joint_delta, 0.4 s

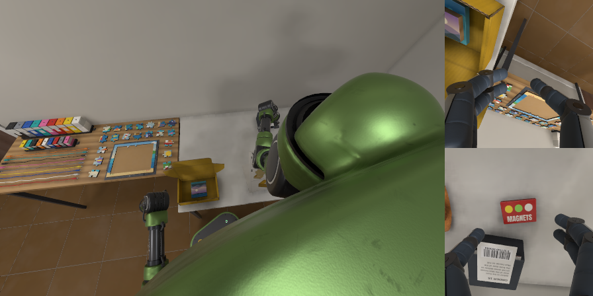R joints 47 24 66 -36 -71 -114, 417 -677 108, 0 0 -100, 29 96 0, 99, tips 0 -58 146, 12 58 147, -12 57 147. L joints -28 -17 117 -37 -91 -64, 419 118 142, 38 -20 -90, 16 98 -15, 32, tips 0 25 145, 12 -24 147, -12 -24 146. Torso joints 739. Base. Camera 86 -41 949, 41 -30 -86, -59 -80 0

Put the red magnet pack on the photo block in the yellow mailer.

R498533321457615602492t500502500i500500499m500498500 L500500500500500500501t500500500i500500500m500500500 B500500500
